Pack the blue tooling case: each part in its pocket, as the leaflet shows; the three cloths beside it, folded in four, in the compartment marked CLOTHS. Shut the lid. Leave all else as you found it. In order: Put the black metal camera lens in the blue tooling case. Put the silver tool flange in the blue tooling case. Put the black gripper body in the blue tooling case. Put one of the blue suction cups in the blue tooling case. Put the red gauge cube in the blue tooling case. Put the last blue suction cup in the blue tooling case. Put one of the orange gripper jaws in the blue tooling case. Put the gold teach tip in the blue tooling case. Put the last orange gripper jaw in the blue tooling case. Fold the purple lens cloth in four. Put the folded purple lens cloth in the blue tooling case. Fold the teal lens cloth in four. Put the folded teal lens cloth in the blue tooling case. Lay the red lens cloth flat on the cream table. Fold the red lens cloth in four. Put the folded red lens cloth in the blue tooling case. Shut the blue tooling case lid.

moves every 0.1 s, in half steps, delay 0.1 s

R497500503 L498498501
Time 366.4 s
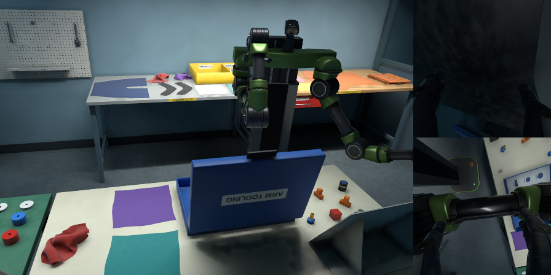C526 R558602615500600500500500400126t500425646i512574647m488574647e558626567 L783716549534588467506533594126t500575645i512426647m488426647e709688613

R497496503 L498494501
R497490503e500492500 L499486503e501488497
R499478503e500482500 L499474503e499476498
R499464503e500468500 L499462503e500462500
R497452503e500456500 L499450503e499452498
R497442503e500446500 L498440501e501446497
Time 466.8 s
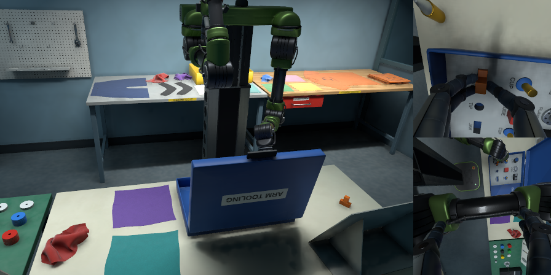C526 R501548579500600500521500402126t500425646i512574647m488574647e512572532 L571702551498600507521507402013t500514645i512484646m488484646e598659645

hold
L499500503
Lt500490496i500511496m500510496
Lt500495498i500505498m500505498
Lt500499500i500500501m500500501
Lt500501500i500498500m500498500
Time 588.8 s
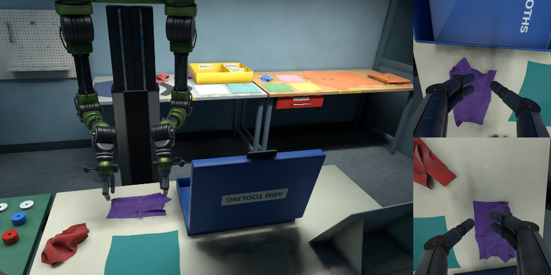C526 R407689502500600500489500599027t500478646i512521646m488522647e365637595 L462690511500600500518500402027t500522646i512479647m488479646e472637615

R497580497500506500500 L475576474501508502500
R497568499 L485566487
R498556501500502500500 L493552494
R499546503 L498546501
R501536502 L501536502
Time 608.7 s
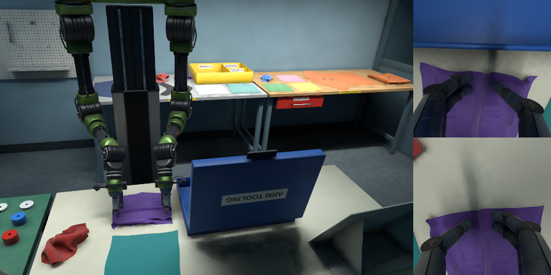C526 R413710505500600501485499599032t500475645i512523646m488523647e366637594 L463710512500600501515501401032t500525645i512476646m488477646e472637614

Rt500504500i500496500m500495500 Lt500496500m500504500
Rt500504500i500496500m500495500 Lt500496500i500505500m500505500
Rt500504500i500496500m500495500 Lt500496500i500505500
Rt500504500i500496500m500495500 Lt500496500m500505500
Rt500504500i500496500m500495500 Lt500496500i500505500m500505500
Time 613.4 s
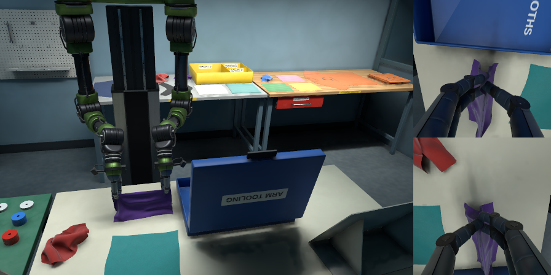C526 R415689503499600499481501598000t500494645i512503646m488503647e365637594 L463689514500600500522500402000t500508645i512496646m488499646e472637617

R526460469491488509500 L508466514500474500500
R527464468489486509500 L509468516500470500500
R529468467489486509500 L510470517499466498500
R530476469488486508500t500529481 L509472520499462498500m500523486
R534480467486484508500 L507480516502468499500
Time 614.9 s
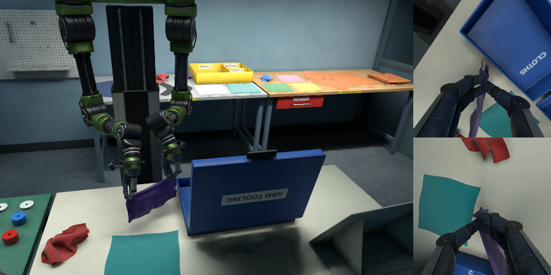C526 R433678486489597476454516587000t500494645i512502646m488503647e376635581 L468677521499600500577500437000t500508645i512497646m488499646e472637616

R530498478488490503500
hold
R506500493
R499500498
R497500499500500500500
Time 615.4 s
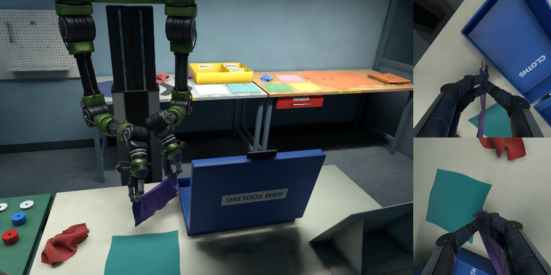C526 R439678482489595469448521583000t500494645i512502646m488503647e379635579 L469677521500600500579500439000t500508645i512497646m488499646e472637616

hold
hold
hold
hold
hold
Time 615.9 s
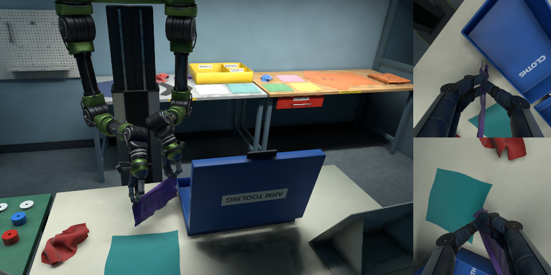C526 R439678482489595470447521582000t500494645i512502646m488503647e379635579 L469677521500600500579500439000t500508645i512497646m488499646e472637616

hold
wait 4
R493510503 L497510508
R487520506 L492522512
R479532512 L484534518
R474538516 L479540521500500500500
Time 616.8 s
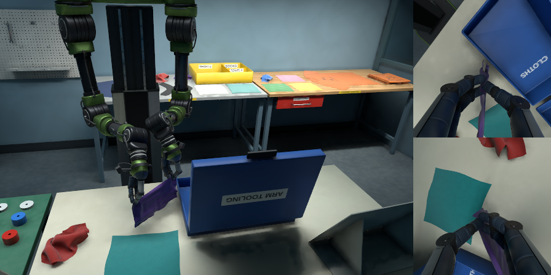C526 R438680483489595470447520582000t500494645i512502646m488503647e379635580 L468679522500600500579500439000t500508645i512497646m488499646e472637616

R470542520 L474542525
R466542522 L471544528
R465542524 L469542529
R463540525 L467540530
R461538526 L467538530
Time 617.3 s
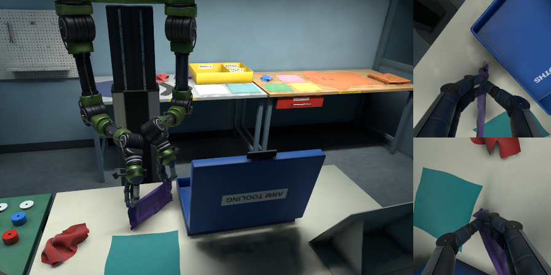C526 R433688487489595470447521582000t500494645i512502646m488503647e374636584 L462688526500600500579500439000t500508645i512497646m488499646e473637620

R463536525 L468538532
R461538526 L466540533
R463538525 L466538533
R461538526 L466538531
R463538525 L468538532
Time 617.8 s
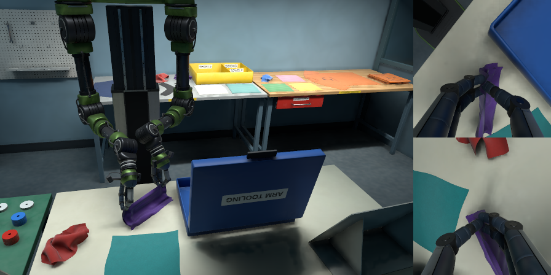C526 R425696493489595470447521582000t500494645i512502646m488503647e369637591 L455696532500600500579500439000t500508645i512496646m488499646e474637623

R461538526 L468540532
R461536526 L466540533
R461534526 L466538533
R461532526 L466536533
R464528527 L468532532
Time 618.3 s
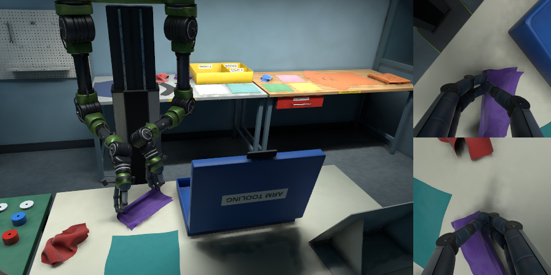C526 R418704498489595470447521582000t500494645i512502646m488503647e364637597 L448704537500600500579500439000t500508645i512496646m488499646e475637623

R464522527 L468528532
R469514523 L474522529
R473508519 L478516525
R483504510 L486510517
hold
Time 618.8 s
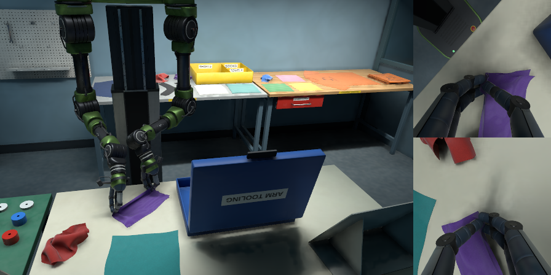C526 R412708503489595470447521582000t500494645i512502646m488503647e360637602 L442708542500600499579500439000t500508645i512496646m488499646e476637623

hold
R496500502
L501502508
hold
Rt500526484i500481489m500477487 Lt500474484i500520489m500520488
Rt500511492i500495495m500492494 Lt500488493i500506495m500506495
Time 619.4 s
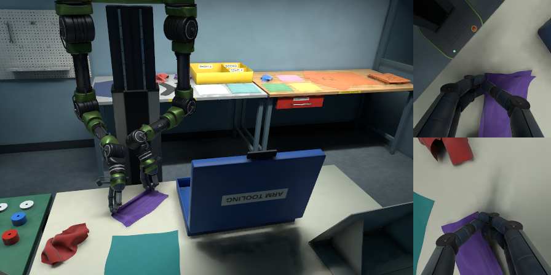C526 R411708504489595470447521582000t500494645i512502646m488503647e359637603 L441709543500600500579500439000t500508645i512496646m488499646e476637623

Rt500493499i500510500m500509499 Lt500505500i500491500m500489500
Rt500486501i500516501m500515500 Lt500512501i500486500m500483500
Rt500485502i500516501m500516500 Lt500514502i500485501m500483501
Rt500491502i500510501m500510501 L498500501500500500500t500509501i500490501m500489501
Ri500503500m500504500 Lt500503500i500496500m500496500
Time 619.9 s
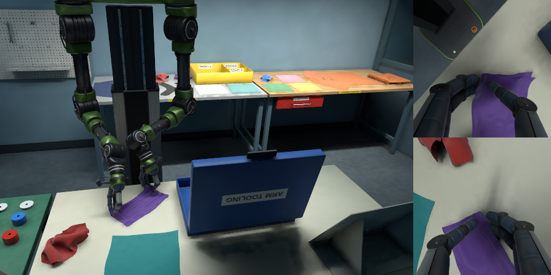C526 R411708503489595469447521583020t500481645i512517646m488518646e359637603 L441709543500600500579500439019t500519645i512483646m488482646e476637624

Rm500500501 Lm500501500
Rt500501500m500499500 L501498502t500499500m500501500
Lt500496499i500503500m500503499
Lt500492497i500506499m500506498
Lt500501500i500500501m500500501
Lm500498501
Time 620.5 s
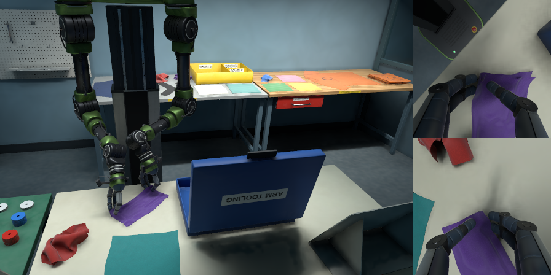C526 R411708503489595469448521583022t500480646i512519646m488519647e359637603 L441709543500600500579500439014t500515644i512484646m488484645e476637623

hold
Li500499500
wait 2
R501488502t500492500i500508500m500508500 L499488503t500509501i500491500m500491500
R501474502t500491500i500509500m500509500 L499474503
R502456504 L500456500t500507500i500492500
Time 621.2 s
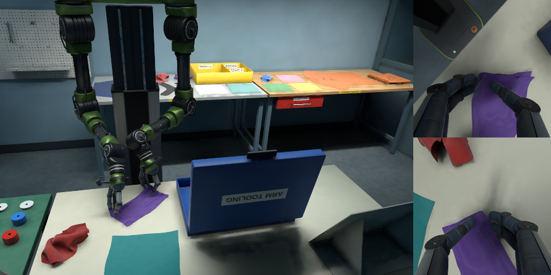C526 R411707503489595469448521583029t500477646i512522646m488522647e359637603 L441708543500600500579500439029t500524646i512478647m488478647e476637624

R502442505502504499500 L503446497500504500500
R505438511505516496500 L506444484500512500500
R508440518508526492500 L512446473500522500500m500499500
R511446524509534491500 L516450458500532500500
R512452527511538491500 L521452449500540500500
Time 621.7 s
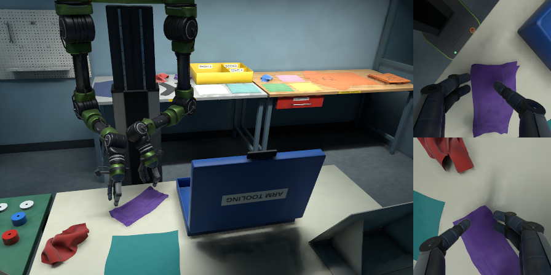C526 R412696505489596473456520588039t500471646i512528646m488527647e358637604 L443698540500600500574500433039t500529645i512472647m488473647e476637624

R514454527510540489500 L521452445499544498500
R515454528512542488500 L523452444497546499500
R513454529512542488500 L523452444497546499500
R513456529513540490500 L523452444498546501500
R513456529513540490500 L522450442498546501500
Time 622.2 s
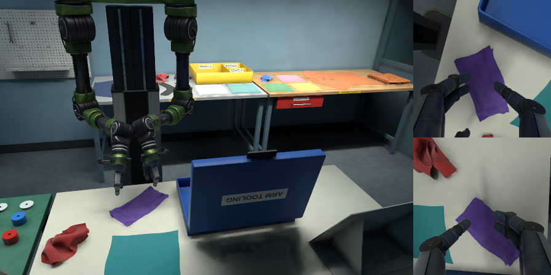C526 R415686511491598484486514598039t500471646i512528646m488528647e359637602 L447688528500600500549500413039t500529645i512472647m488472647e474637622

R513456529513540490500 L524450441498546501500
R513456529513540490500 L525452443500546500500
R513458529513540490500 L523454444499544498500
R511460526511536491500 L521456449499540498500
R510464522509532491500 L517462455497536499500
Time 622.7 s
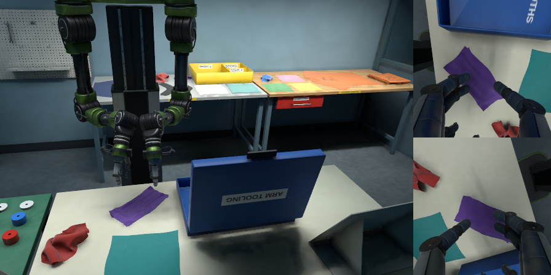C526 R418677517496600495515505599039t500471646i512528646m488528647e362637598 L452678515500600501517501402039t500529645i512472647m488472647e471637615

R506472519508524494500 L514470467498528501500
R506482513505516496500 L510480478498518501500
R504488509503510497500 L504488489500510500500
R502494504502504499500
L500496500
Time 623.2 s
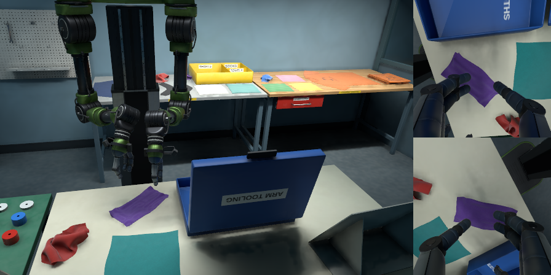C526 R419673520500600500530500595039t500471646i512528646m488528647e364637596 L455673509500600500501500400039t500529645i512472647m488472647e471637610

hold
R499500503
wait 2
L499500503
hold
R496498502 L496500502 B500501500
R494500501 L494500501 B500503500
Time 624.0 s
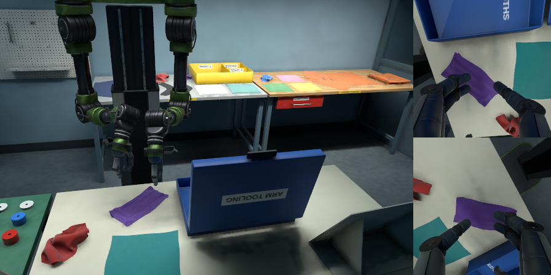C526 R419673520500600500530500595039t500471646i512528646m488528647e364637596 L455673509500600500501500400039t500529645i512472647m488472647e471637609

R491500500 L491498500 B500504500
R491500500 L491498500 B500505500
R488498499 L489498500 B500505500
R484498498 L485500500 B500506500
R481498497 L482500499 B500507500
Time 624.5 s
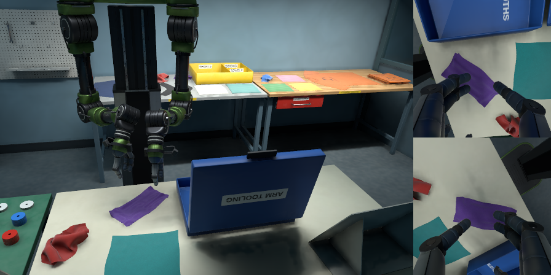C526 R419673520500600500530500595039t500471646i512528646m488528647e366637597 L455673509500600500501500400039t500529645i512472647m488472647e472637609

R479498498 L479498496 B500509500
R479498498 L479498496 B500509500
R479500496 L479498496 B500510500
R474500496 L476498495 B500511500
R472500497 L472498495 B500512500
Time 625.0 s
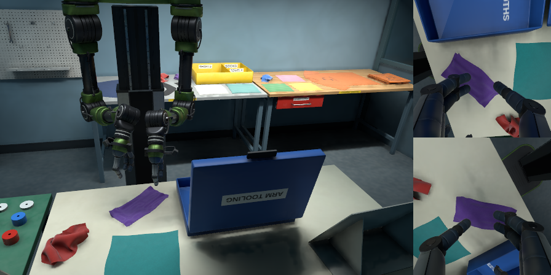C526 R420673520500600500530500595039t500471646i512528646m488528647e369637599 L455673509500600500501500400039t500529645i512472647m488472647e476636608

R470498496 L470500496 B500512500
R469498494 L468500497 B499513500
R467498495 L467498495 B499514500
R465498496 L465498496 B500514500
R465498496 L464498494 B500515500
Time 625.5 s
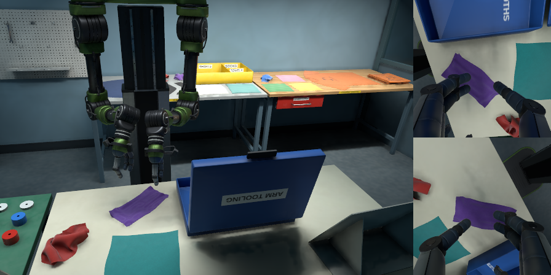C526 R420673521500600500530500595039t500471646i512528646m488528647e374637604 L455673509500600500501500400039t500529645i512472647m488472647e481636607

R464500492 L464500492 B500515500
R462500493 L464498492 B500516500
R460500494 L460498494 B500516500
R460498494 L460498494 B500517500
R460498494 L458498495 B500517500
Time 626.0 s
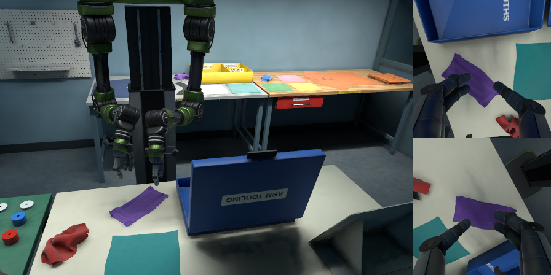C526 R420673520500600501530499595039t500471646i512528646m488528647e380637608 L455673509500600500501500400039t500529645i512472647m488472647e486635605

R460498494 L459498492 B500517500
R459500492 L457500493 B500517500
R457500493 L457500493 B500518500
R457500493 L457498493 B500518500
R457498493 L457498493 B500518500
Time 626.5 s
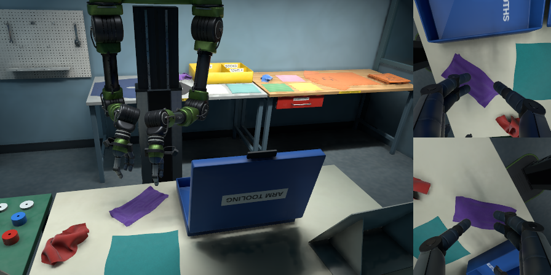C526 R420673521500600501530499595039t500471646i512528646m488528647e389637613 L455673509501600500501500400039t500529645i512472647m488472647e492634603

R457498493 L459498492 B500517500
R457498493 L457498493 B499517500
R457498493 L457498493 B499517500
R457498493 L457498493 B500517500
R460498494 L460498494 B500517500
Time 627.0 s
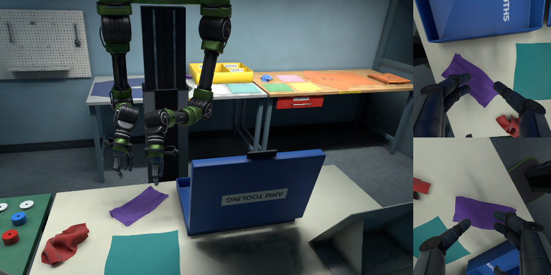C526 R420673521500600500530499595039t500471646i512528646m488528647e399636617 L455673509501600500501500400039t500529645i512472647m488472647e497632601

R462500493 L462500493 B500517500
R462500493 L462498493 B500516500
R463498495 L463498495 B500515500
R463498495 L463498495 B500515500
R464498494 L463500497 B500515500
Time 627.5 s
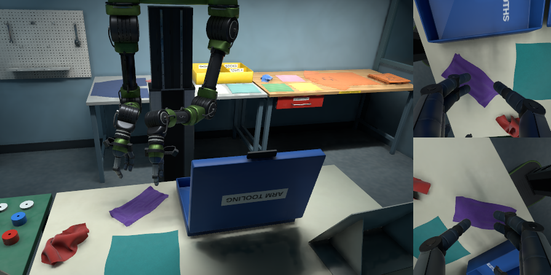C526 R420673521500600501530499595039t500471646i512528646m488528647e409636620 L455673509500600500501500400039t500529645i512472647m488472647e501630599

R467498495 L467498495 B500514500
R469498494 L469498494 B500513500
R470498496 L470498496 B500513500
R472498495 L470498496 B500512500
R472498495 L474500496 B500511500
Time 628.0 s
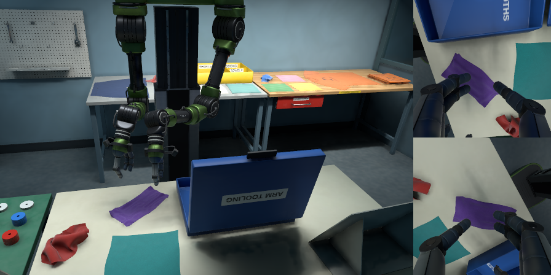C526 R420673521500600501530499595039t500471646i512528646m488528647e418636621 L455673509500600500501500400039t500529645i512472647m488472647e504628597

R474498496 L476498495 B500510500
R477500497 L477498497 B500510500
R479498498 L479498498 B500509500
R481498497 L482498499 B499508500
R484498498 L484498498 B499507500
